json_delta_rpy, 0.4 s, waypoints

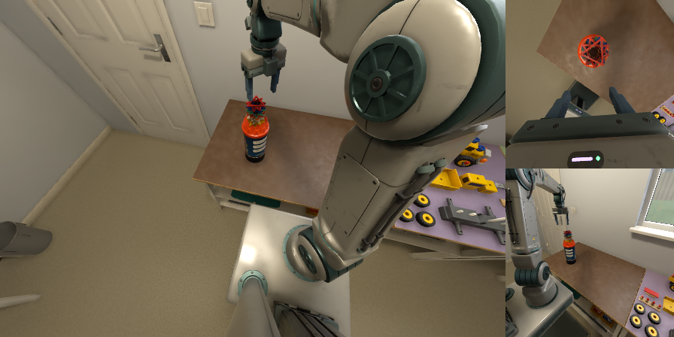R 441 251 1196, 0 0 -100, 68 -73 0, 73. Base. Camera -14 166 1538, 47 12 -87, 24 -97 0

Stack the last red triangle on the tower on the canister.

{"arm": {"position": {"x": -16.0, "y": -10.2, "z": 2.0}, "rotation": {"roll": -0.4, "pitch": 0.2, "yaw": -0.9}}, "base": {"forward": -0.3, "left": 0.0, "turn_left": 0.0}}
